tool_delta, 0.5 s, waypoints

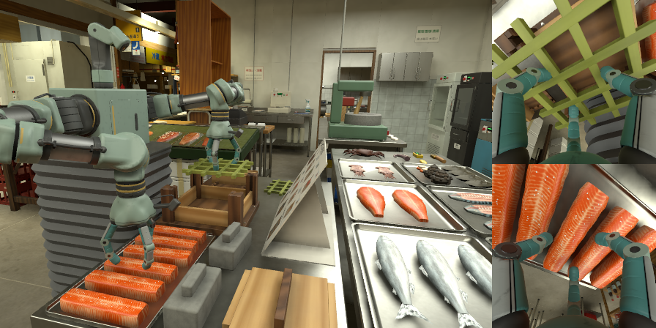R -245 368 610, 0 100 1, -24 1 -97, 70, tips 0 -44 147, 37 21 147, -37 21 147. L -84 245 1003, 1 100 1, -21 1 -98, 77, tips 0 51 147, 38 -22 147, -38 -22 146. Base. Camera 427, 0 24 97, 100 -1 0

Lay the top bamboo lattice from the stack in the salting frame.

R500500500500500500501t500500500i500500500m500500500 L487528577499499502485t500487499i496510499m504509499 B500500500
